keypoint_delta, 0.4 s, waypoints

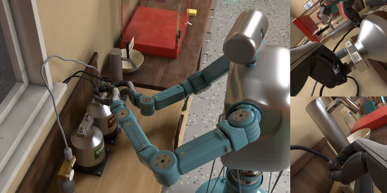R -143 1280 1432, -94 23 24, 24 -3 97, 20, tips 16 26 124, 22 60 125, 4 62 125. L -192 1136 1241, -89 15 43, -41 12 -90, 20, tips 11 -27 124, 20 -61 124, 3 -61 126. Base. Camera 2148, 0 68 73, 100 -1 0

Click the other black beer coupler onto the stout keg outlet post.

R493520495509514525501507494t505531489i498480491m500490496 L496529495508485520496483492t507468488i500518493m502513493 B500500500
